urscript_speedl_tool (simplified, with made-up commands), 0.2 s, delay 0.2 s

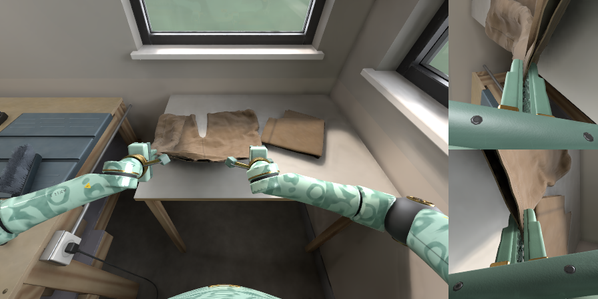R 103 498 415, 2 57 82, 0 -82 57, 4. L -249 485 418, 0 56 83, -1 83 -56, 4. Base. Head 0 48. Camera 616, 0 74 67, 100 0 0

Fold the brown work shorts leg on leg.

right: speedl(in_tool([0.006, -0.191, -0.028, 0.00, 0.00, 0.00]), a=5)
right: rq_move(241)
left: speedl(in_tool([0.003, 0.189, -0.023, 0.00, 0.00, 0.00]), a=5)
left: rq_move(255)
set_base([0.000, 0.000, 0.00])
set_head([0.00, 0.00])
